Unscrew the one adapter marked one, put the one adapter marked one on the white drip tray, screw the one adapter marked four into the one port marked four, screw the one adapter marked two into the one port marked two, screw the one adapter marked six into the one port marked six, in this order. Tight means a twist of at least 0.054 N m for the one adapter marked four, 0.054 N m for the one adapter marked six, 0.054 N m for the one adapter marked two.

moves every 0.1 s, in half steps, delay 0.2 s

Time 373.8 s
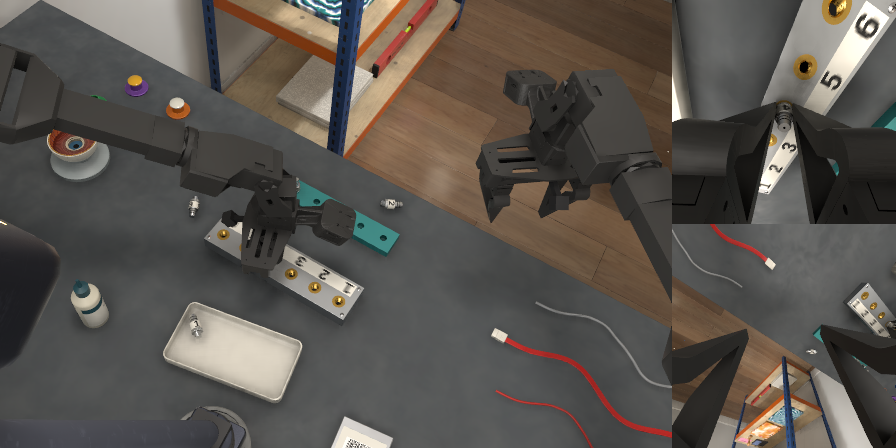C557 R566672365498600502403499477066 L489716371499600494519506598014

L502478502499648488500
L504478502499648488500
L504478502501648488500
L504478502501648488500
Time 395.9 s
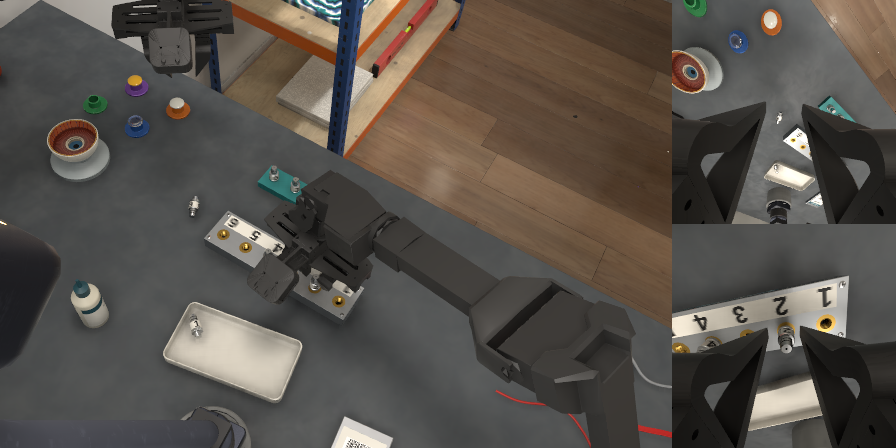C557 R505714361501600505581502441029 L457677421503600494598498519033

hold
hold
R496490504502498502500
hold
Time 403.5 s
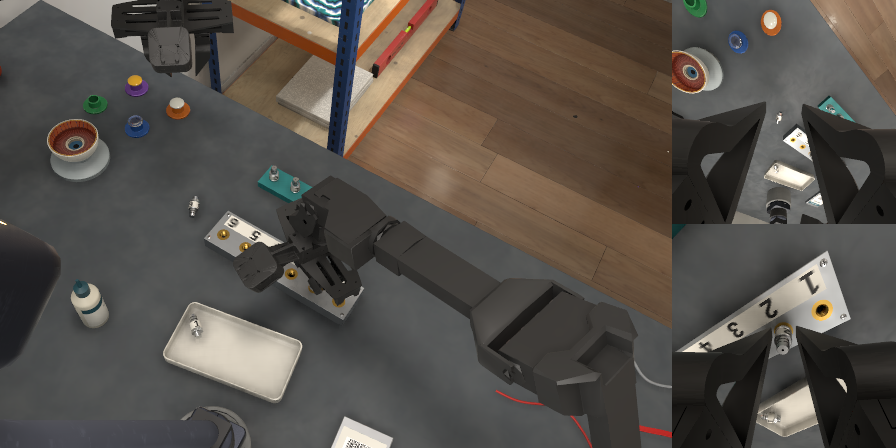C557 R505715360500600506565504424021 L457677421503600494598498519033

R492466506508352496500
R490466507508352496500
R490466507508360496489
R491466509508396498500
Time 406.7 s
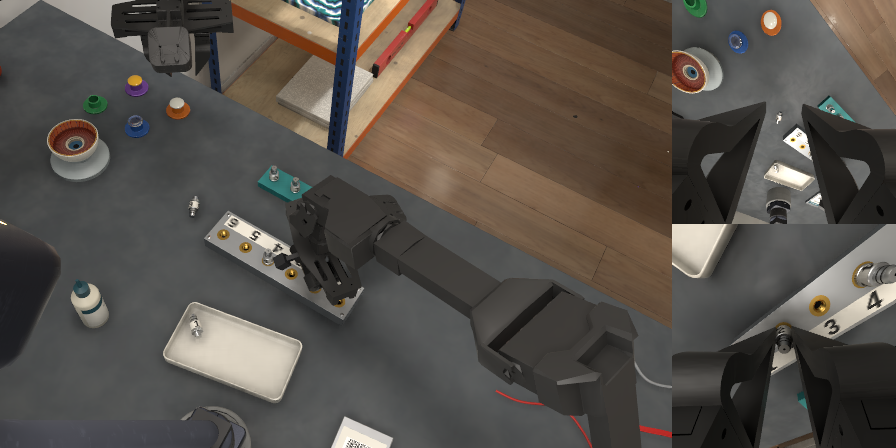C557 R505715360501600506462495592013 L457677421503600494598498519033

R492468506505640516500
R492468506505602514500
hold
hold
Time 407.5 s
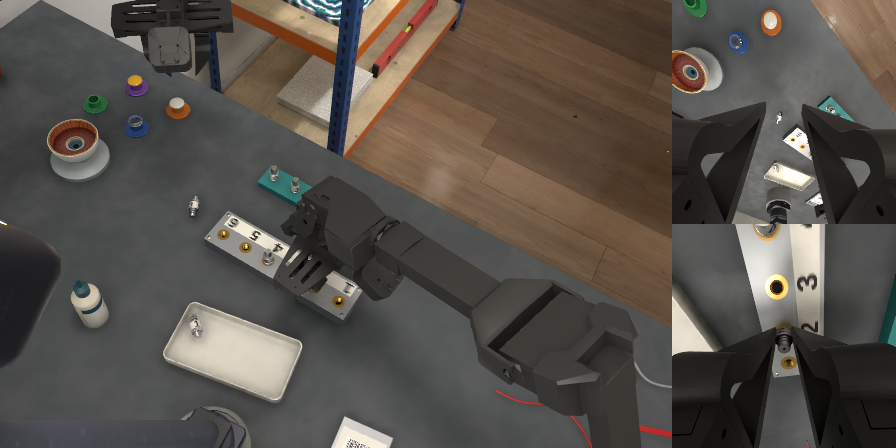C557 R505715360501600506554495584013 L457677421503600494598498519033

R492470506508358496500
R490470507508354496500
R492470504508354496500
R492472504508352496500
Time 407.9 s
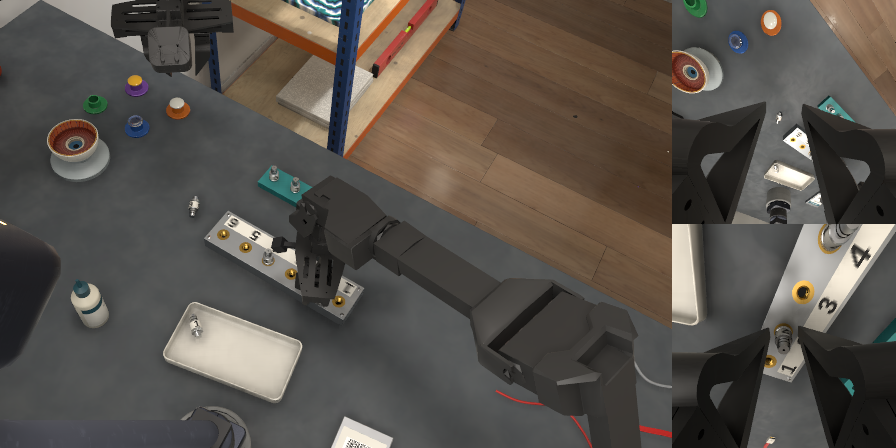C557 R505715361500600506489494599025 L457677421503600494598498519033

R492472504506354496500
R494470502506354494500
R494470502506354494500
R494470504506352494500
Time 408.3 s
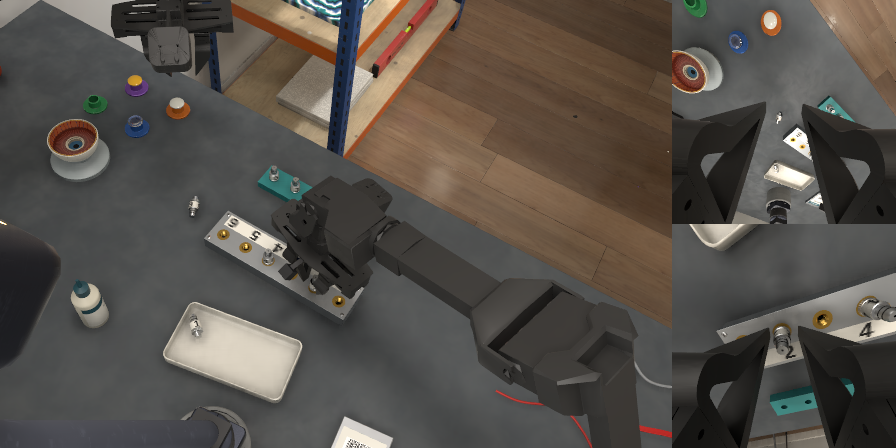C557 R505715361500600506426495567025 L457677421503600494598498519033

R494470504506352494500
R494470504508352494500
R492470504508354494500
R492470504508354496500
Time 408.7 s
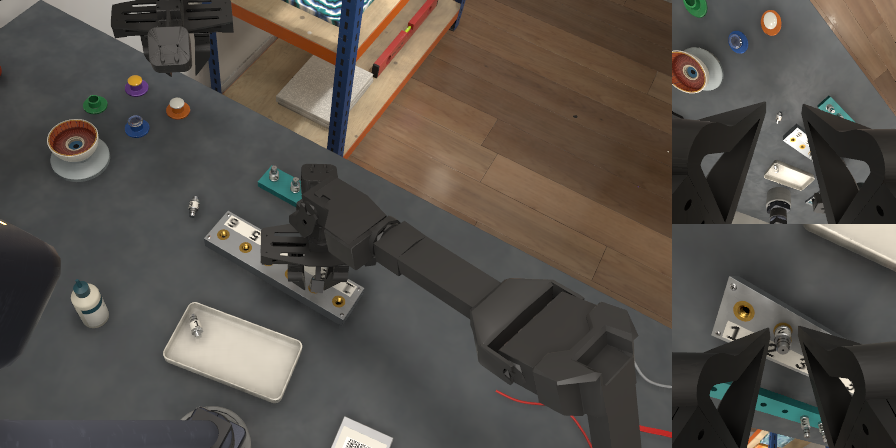C557 R505715360500600506402501481025 L457677421503600494598498519033

R492470504506352496500
R492470504506352494500
R494470504506352494500
R494470504508354494500
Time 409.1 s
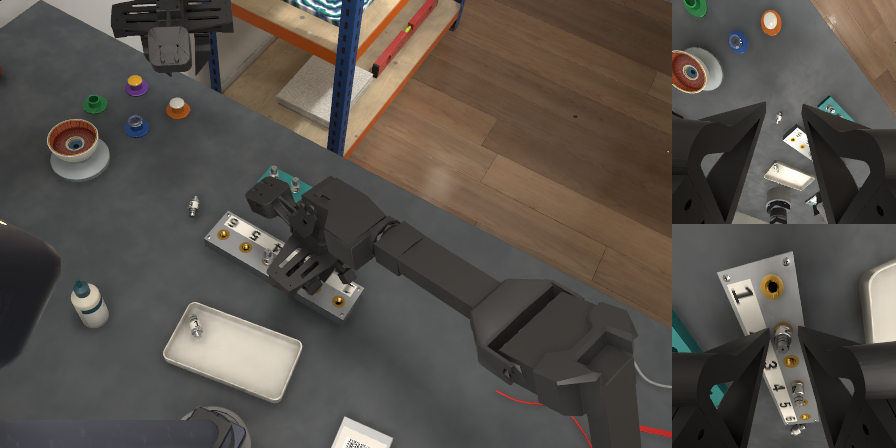C557 R505715360500600506448505415025 L457677421503600494598498519033

R492468506508352494496
R492468506508352496500
R492468506506352496500
R492468506506352496500
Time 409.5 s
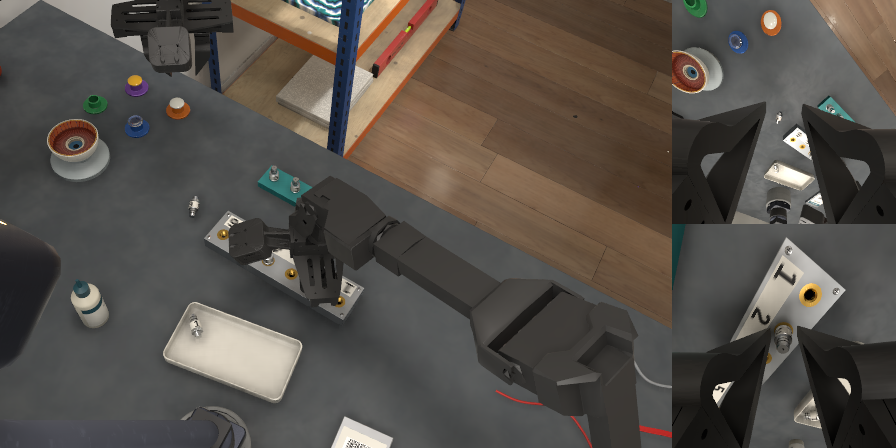C557 R505715360500600506527506404022 L457677421503600494598498519033

R492468506506354496500
R492468506508354494500
R494468506508354494500
R494470506508352494500
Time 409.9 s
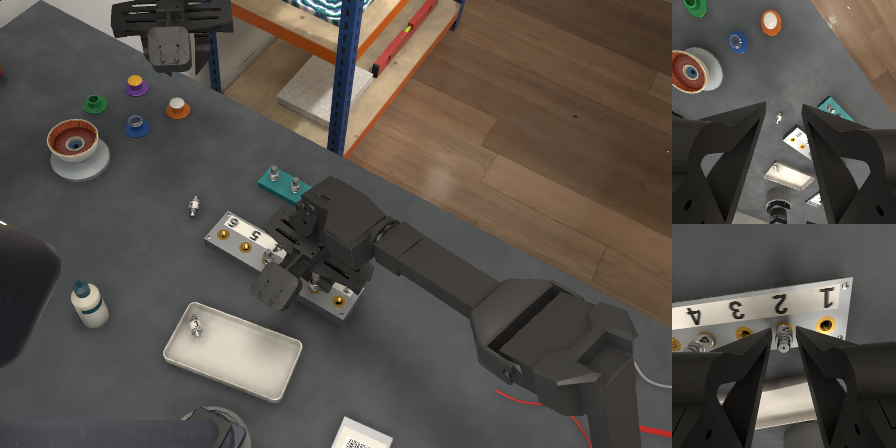C557 R505715360500600506590502456021 L457677421503600494598498519033

R494470506508360496489
R492470506506396498500
R492470506506446502500
R492470506504520508494
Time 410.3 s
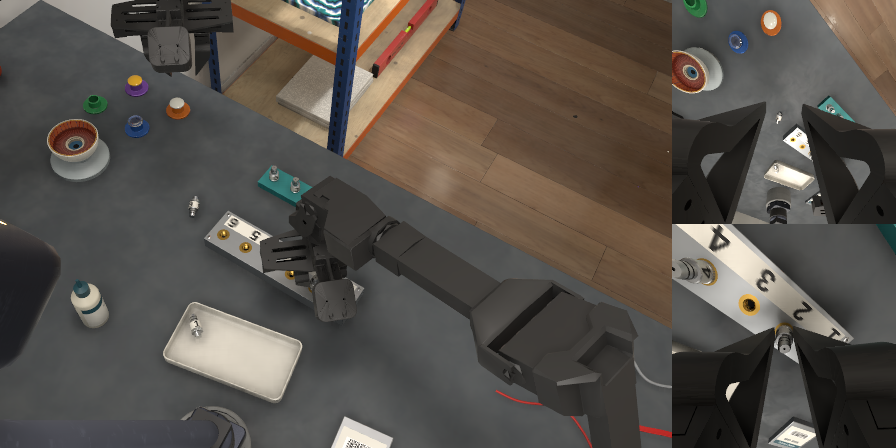C557 R505715360501600506594497533014 L457677421504600494598498519033

R492470506505582512500
R492468506505624514500
R492468506503642516504
R492468504503646516500
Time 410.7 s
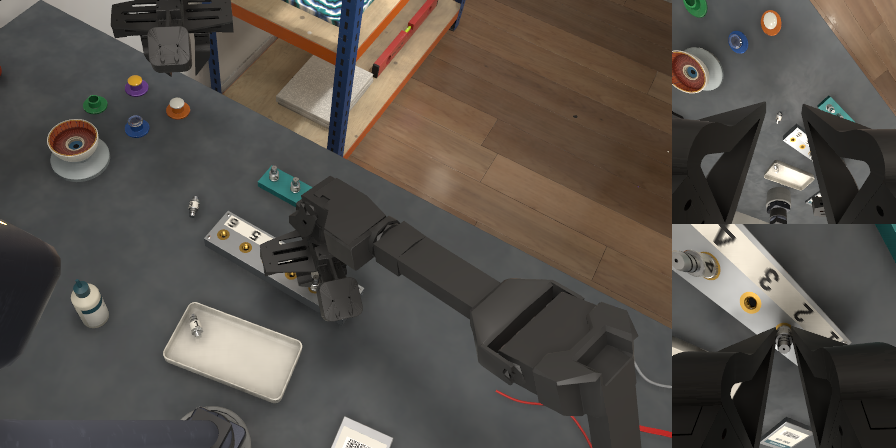C557 R505715360501600506597498523013 L457677421504600494598498519033

R492468504503648516500
R492470504503648516500
R492470504503648516500
R492470504503648516500
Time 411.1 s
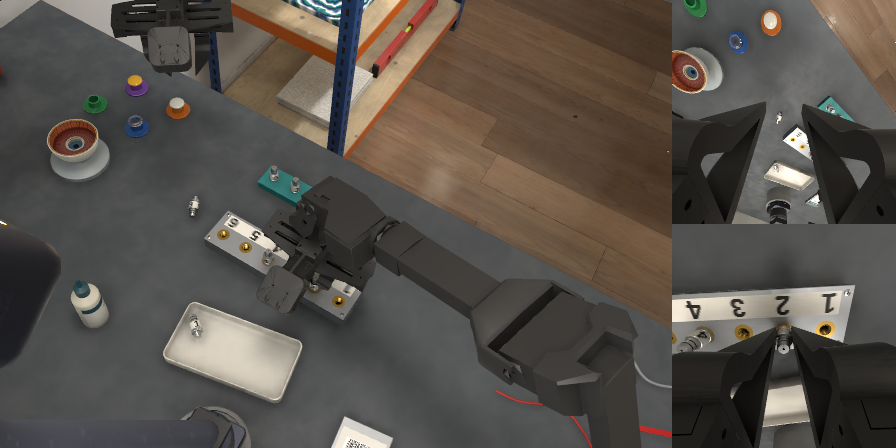C557 R505715360500600506583503445013 L457677421504600494598498519033

R492470504503648516500
R494470504503648516500
R492470504503648516500
R492470504503648516500
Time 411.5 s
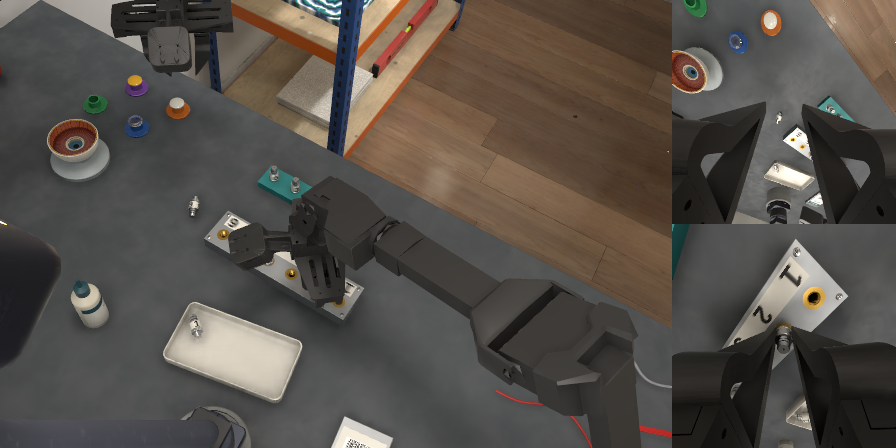C557 R505715360500600506515506401013 L457677421504600494598498519033

R492470504503648516500
R492470504503648516500
R494470504503648516500
R494470504503648516500
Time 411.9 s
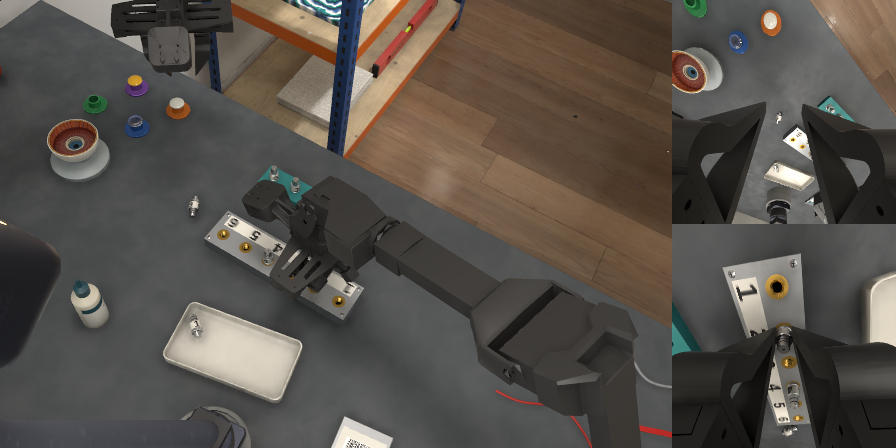C557 R505715360500600506437505422013 L457677421504600494598498519033

R494470504503650518500
R494470504503650518500
R492470504503650516500
R492470504503648516500
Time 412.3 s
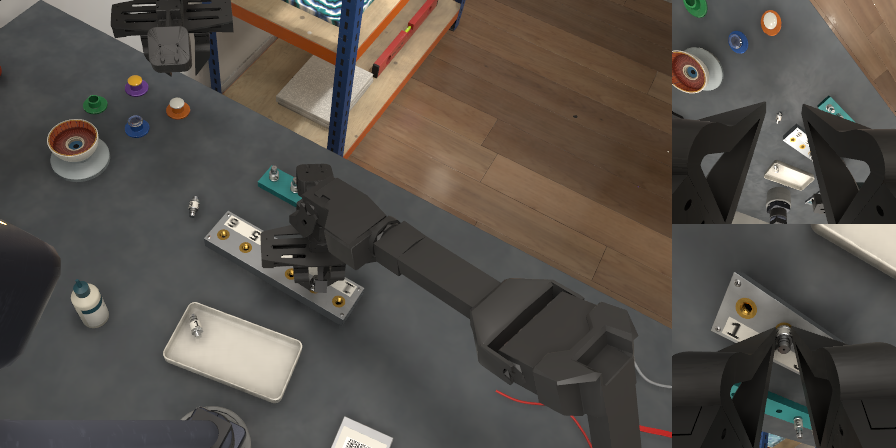C557 R505715360500600506400501495014 L457677421504600494598498519033

R492468504505648516500
R492470504505648516500
R492470504505648516500
R492470504505648516500
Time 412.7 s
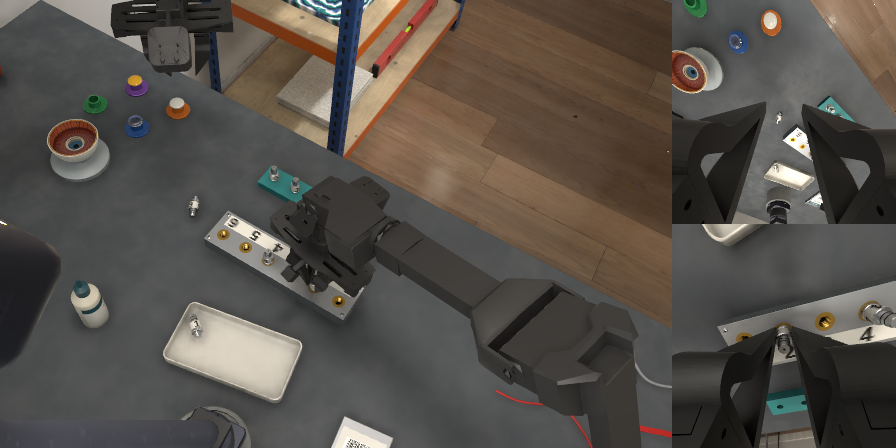C557 R505715360500600506429496570014 L457677421504600494598498519033

R492470504505648516500
R492470506505646516500
R492470506505640516500
R492470506505600514500
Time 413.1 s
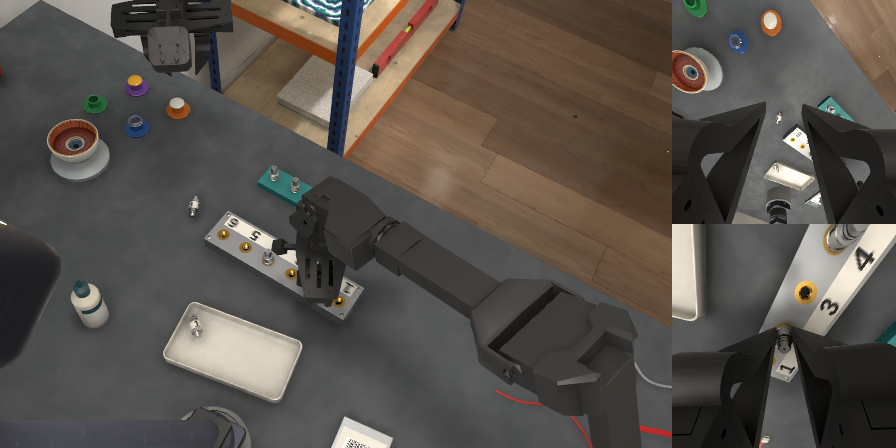C557 R505715360500600506505494600014 L457677421504600494598498519033

R492470506505556510500
hold
hold
R492470506506456504512
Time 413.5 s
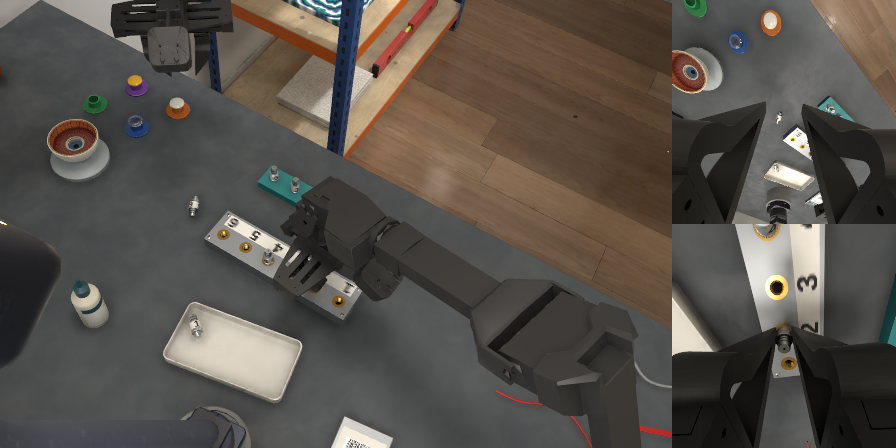C557 R505715360500600506555495583014 L457677421504600494598498519033

R492470506506410500500
R492470506506370496500
R492470504508358496500
R492470504508354496500
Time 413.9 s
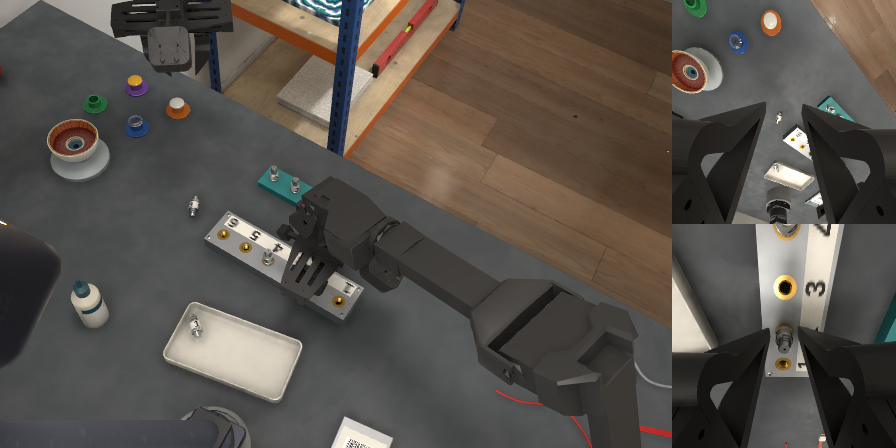C557 R505715360500600506531494595026 L457677421504600494598498519033

R492470504508352496500
R492470504506352494500
R492470504506352494500
R494470504506352494500
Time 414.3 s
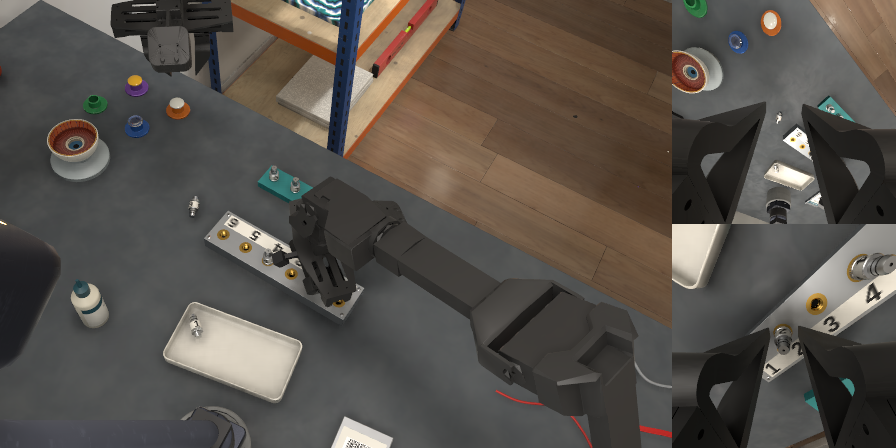C557 R505716361500600506451494587026 L457677421504600494598498519033

R492470504506352496500
R492470504506352496500
R492470504506352496500
R494470506508352494500
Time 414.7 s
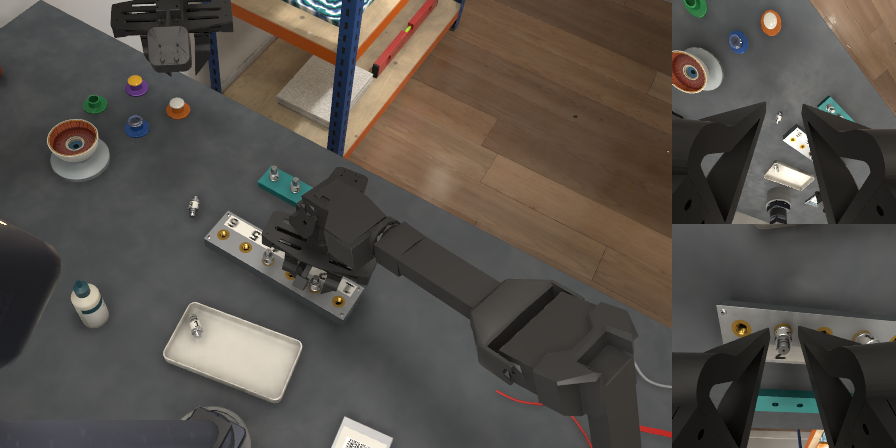C557 R505716360500600506403499522026 L457677421504600494598498519033

R494470506508352494500
R494470506508352494500
R494470506506352494500
R494472506506352494500
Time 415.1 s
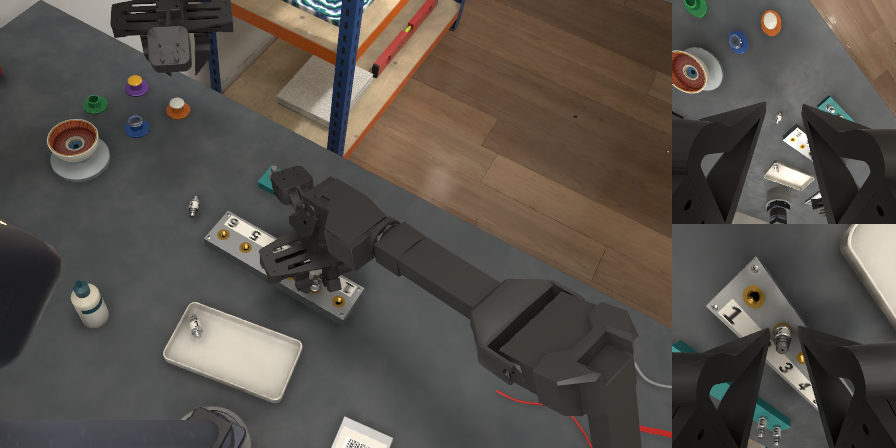C557 R505716360500600506418503443026 L457677421504600494598498519033

R494472506506352494500
R494472506508352494500
R494472508508352494496
R494472508508352494500
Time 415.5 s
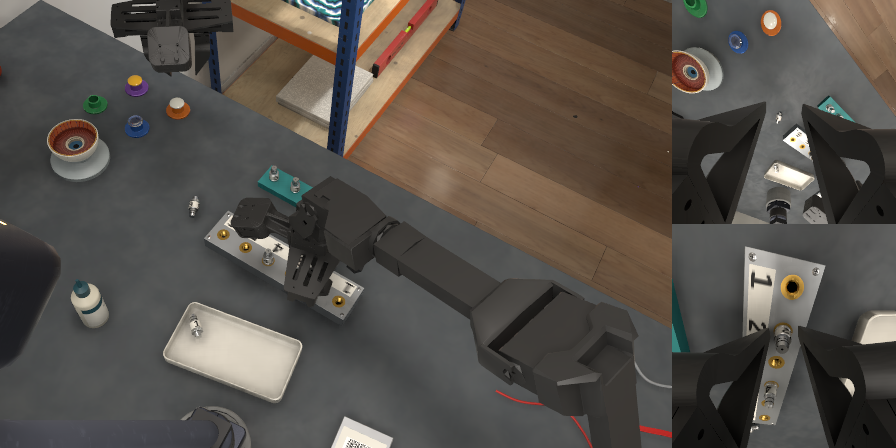C557 R505716360500600506487506401026 L457677421504600494598498519033

R492474506506352494500
R492474506506352496500
R492474506506352494500
R492472506506352494500
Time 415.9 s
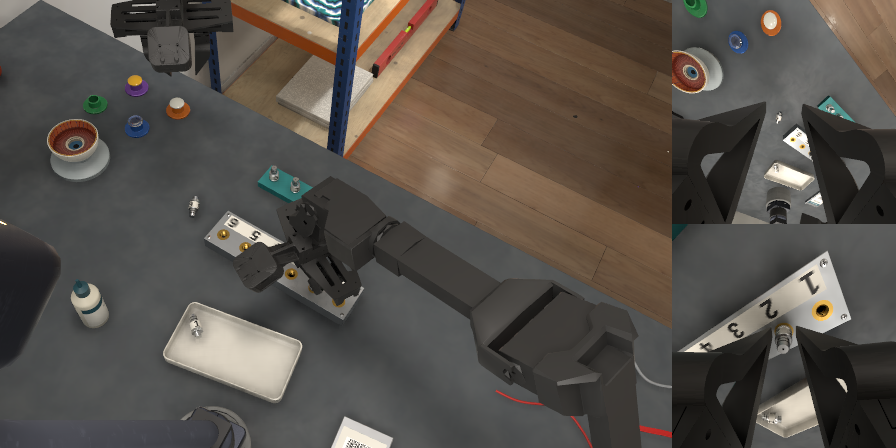C557 R505716360500600506565504424022 L457677421504600494598498519033

R492472506506352494500
R492472506508352494500
R492472506508360496489
R492472506506396498500
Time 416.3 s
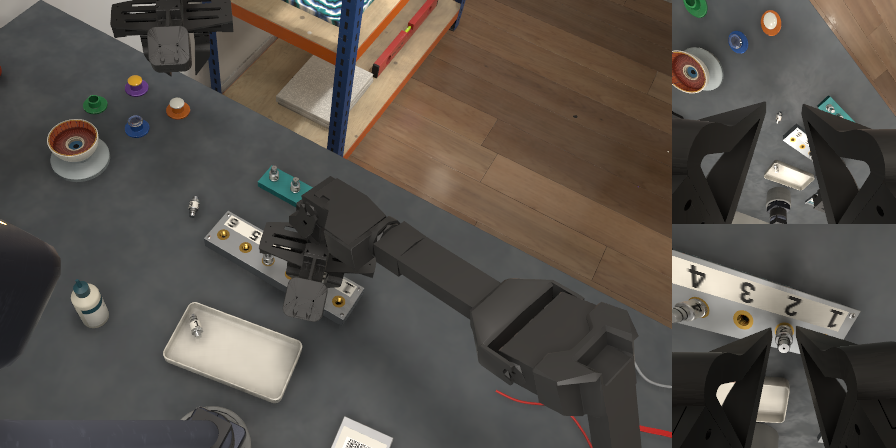C557 R505715360500600506600500496022 L457677421504600494598498519033

R492472504506446502500
R492472504504520506500
R492472504505582512494
R492472504503624514500
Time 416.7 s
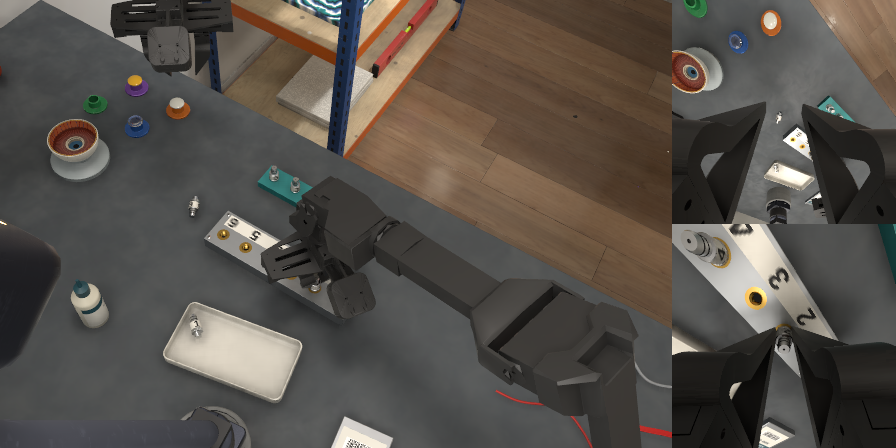C557 R505715361500600506588497547014 L457677421504600494598498519033

R492472504503642516504
R492472504503646516500
R492474504503648516500
R492474504503648516500
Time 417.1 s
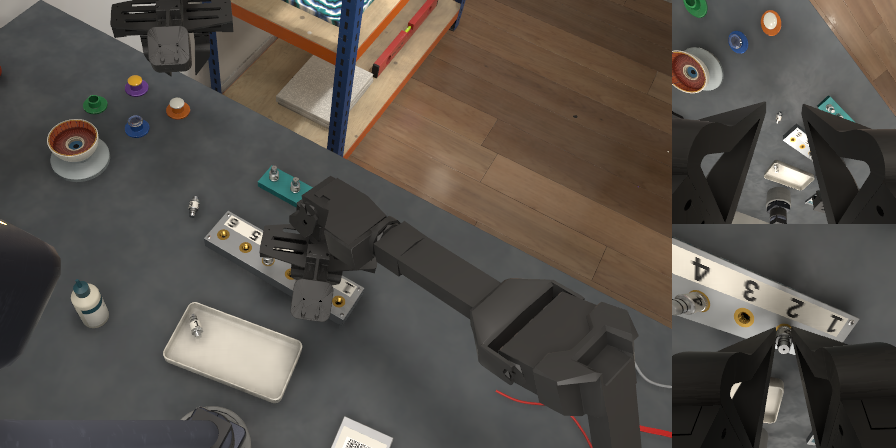C557 R505715361500600506599501484014 L457677421504600494598498519033

R492474504503648516500
R492474504503648516500
R492474504503648516500
R490474505503648516500
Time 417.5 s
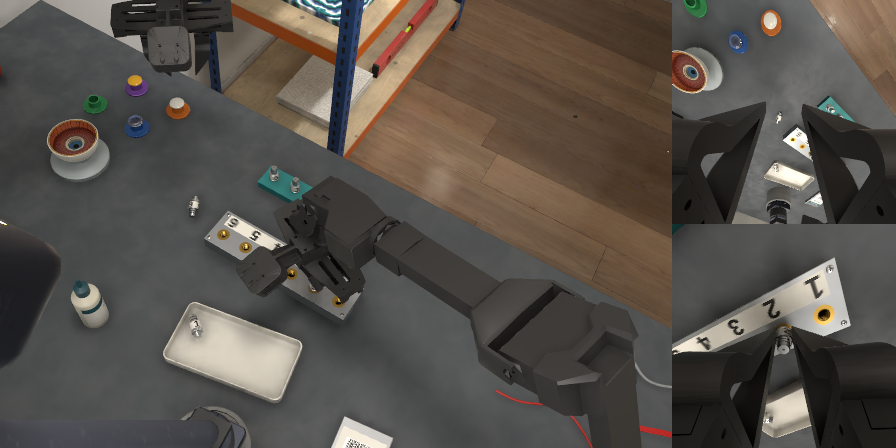C557 R505715360500600506555505417014 L457677421504600494598498519033

R490474505503648516500
R490474507503648516500
R490474507503648516500
R490474507503650516500
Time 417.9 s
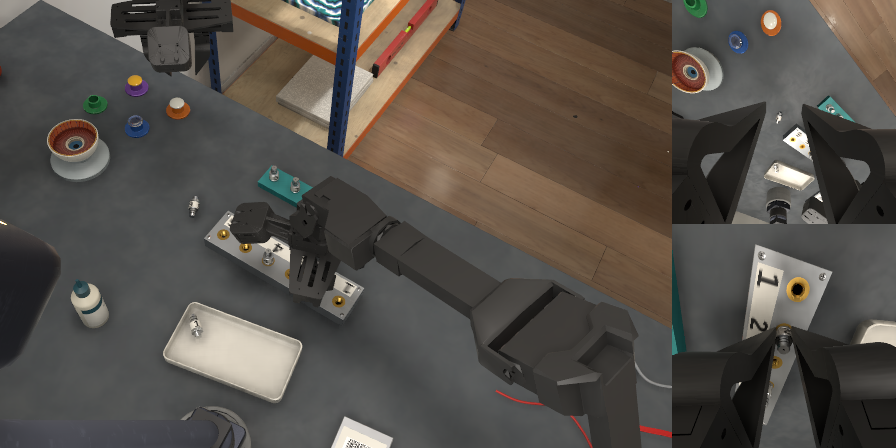C557 R505715360500600506486506401014 L457677421504600494598497519033

R490474507503650516500
R490474507503648516500
R490474507505648516500
R490474507505648516500
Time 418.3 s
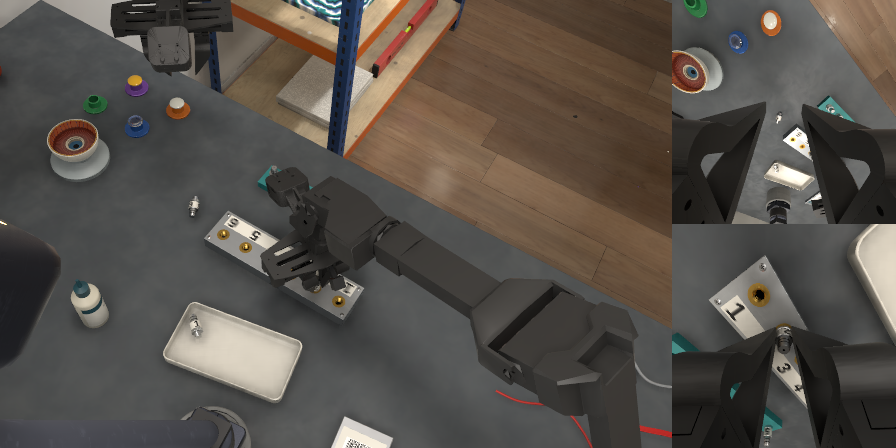C557 R505716360500600506411503454014 L457677421504600494598497519033

R490474507505648516500
R492474506505648516500
R492474506505648516500
R492474506505648516500
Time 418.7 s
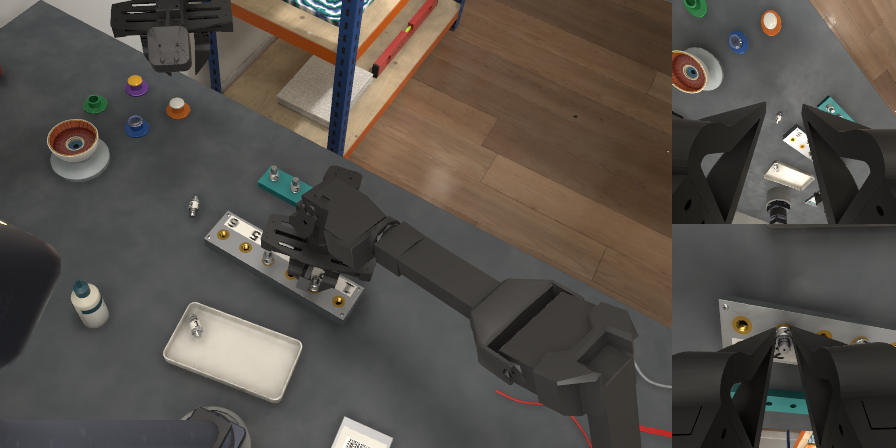C557 R505716360500600506406498535014 L457677421504600494598497519033

R492474506505646516500
R492474506503646516500
R492474506503646516500
R492474506503648516500
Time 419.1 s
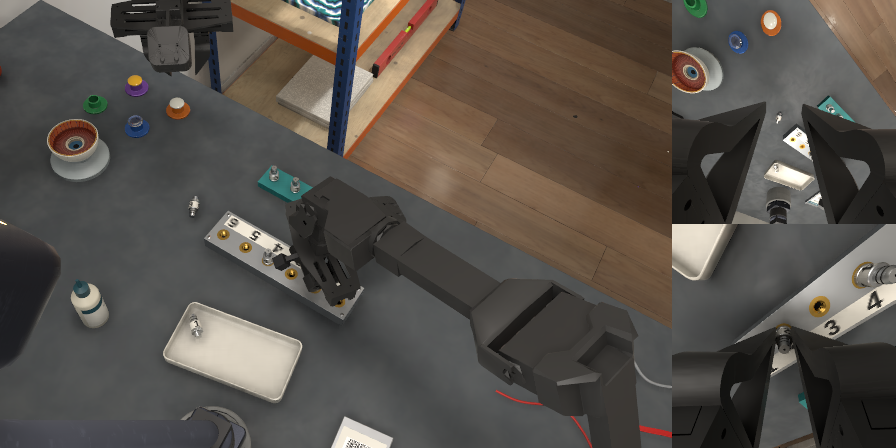C557 R505716360500600506463494593014 L457677421504600494598497519033

R492474506503642516500
R492476506505604514500
R492474506505558510500
hold
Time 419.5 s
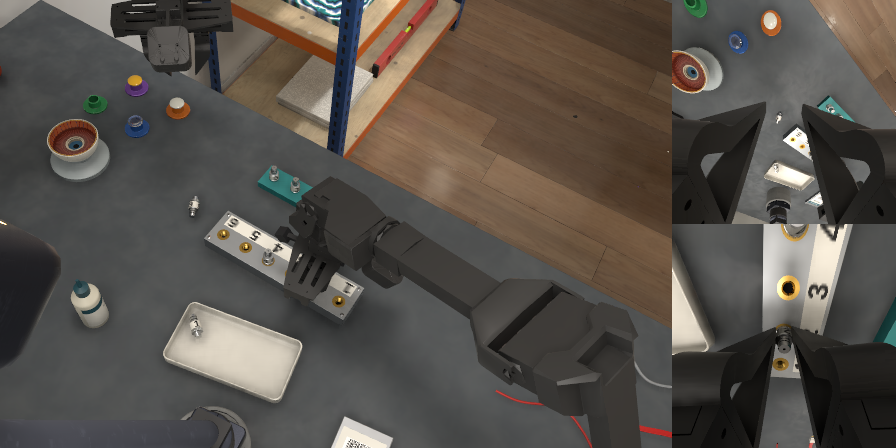C557 R505716360500600506541494591014 L457677421504600494598497519033

hold
R492476504506456502512
R492476504506408498500
R492474504506370496500
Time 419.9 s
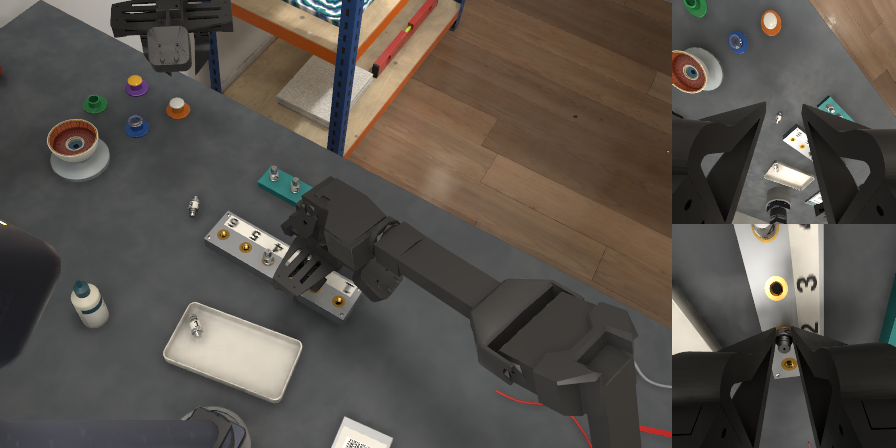C557 R505716360500600506555495583014 L457677421504600494598497519033

R492474504506356494500
R492474504506352494500
R492474504506352494500
R492474504506352494500
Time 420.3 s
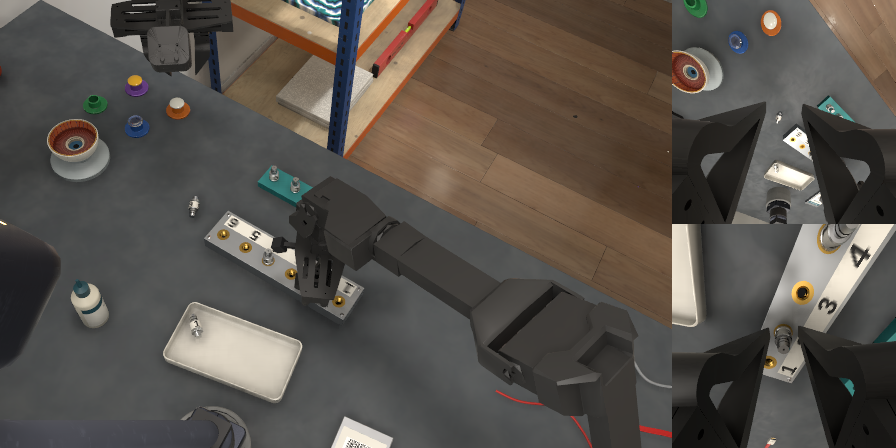C557 R505716361500600506490494599026 L457677421504600494598497519033

R492474504506352494500
R492474504506352494500
R492474504506352494500
R492474504506352494500
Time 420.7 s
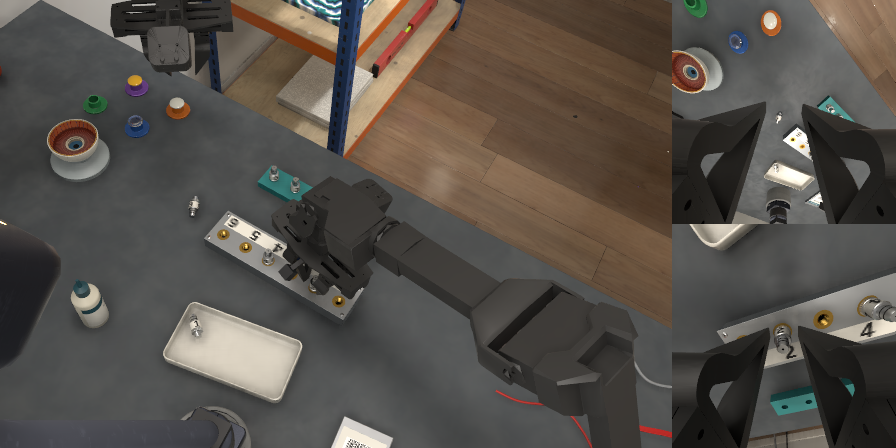C557 R505716361500600507420496559026 L457677421504600494598497519033

R492476504506352494500
R492476504506352494500
R492476502506352494500
R492476502506352494500
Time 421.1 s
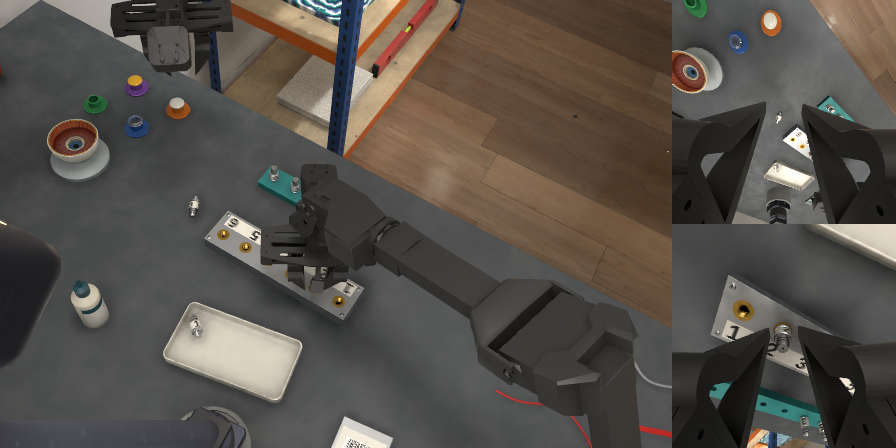C557 R505716361500600507402501480026 L457677421504600494598497519033

R492476502506352494500
R492476502506352494500
R492476502506352494500
R492474502506352494500
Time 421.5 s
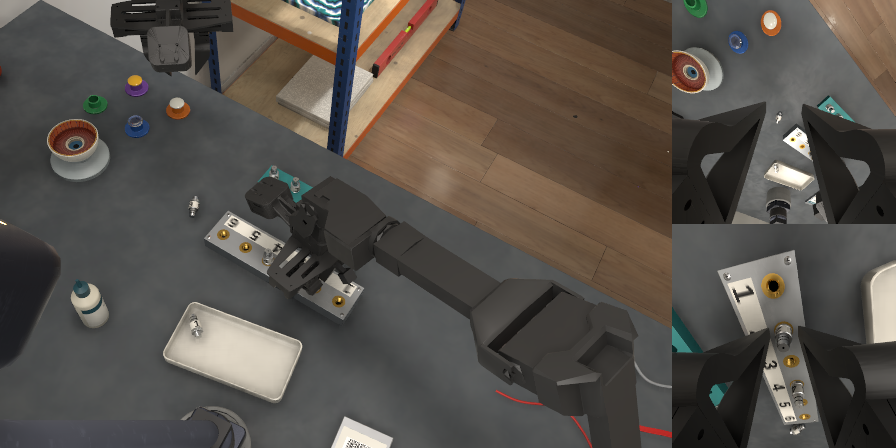C557 R505716361500600506449505414026 L457677421504600494598497519033

R492474502506352494496
R492474502506352494500
R492476502506352494500
R492476502506352494500
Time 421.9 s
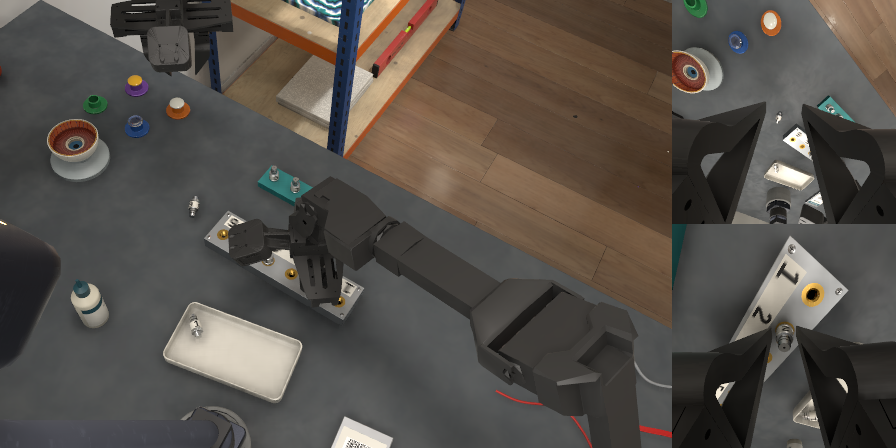C557 R505716361500600506529506404022 L457677421504600494598497519033

R494476502506352494500
R494476502506352494500
R494476502506352494500
R494476502506352494500
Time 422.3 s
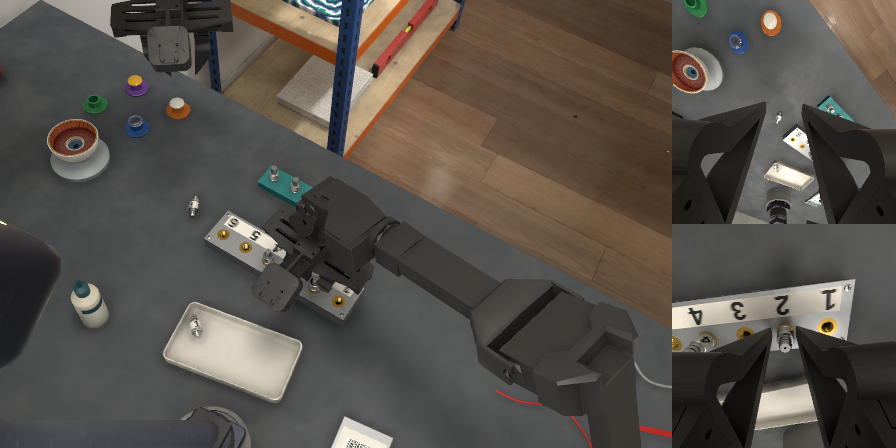C557 R505716360500600506590503457022 L457677421504600494598497519033

R494476502506360494489
R494476502506396496500
R494476502506446500500
R492476502504520506494
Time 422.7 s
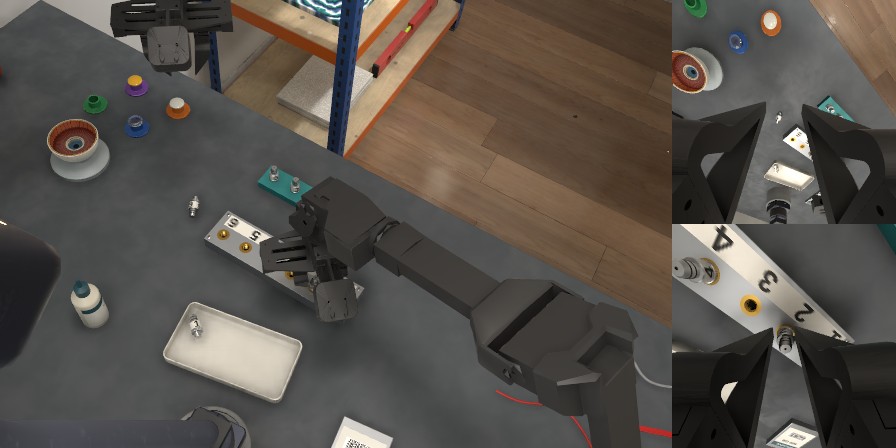C557 R505716361500600506594498535015 L457677421504600494598497519033

R492476502503582510500
R492476502503624514500
R492476502503640516504
R492476502503646516500
